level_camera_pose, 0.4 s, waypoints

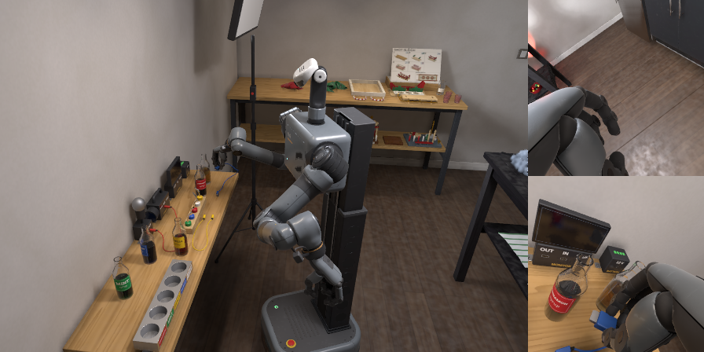R -221 920 1757, -10 99 -3, -70 -5 71, 11, tips 17 32 123, 25 63 125, 6 57 124, -13 42 56. L 161 834 788, -24 96 -10, -95 -22 23, 10, tips 17 -28 108, 26 -65 109, 6 -44 75, -13 -41 67. Base. Camera 1084, 0 49 87, 100 -1 0
R445730689490599497430495571011t500500500i500500500m500500500r500500500 L540709447476596490405478523010t500500500i500500500m500500500r500500500 B500500500

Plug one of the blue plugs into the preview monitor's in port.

R439717692488599505467492594000t502520493i499490497m500492496 L540709447476596489405479523010
